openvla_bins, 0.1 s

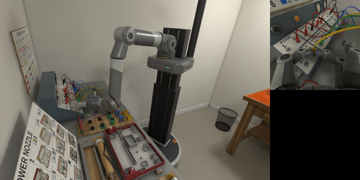R -377 95 993, -89 6 44, 44 -5 90, 3, tips 0 -16 159, 30 94 176, 0 10 161, -30 95 176. Base. Camera 609, 6 -90 -43

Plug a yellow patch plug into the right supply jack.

127 129 129 128 128 128 0 128 130 126 128 128 128 128 124 125 128 128 128 128 128 128
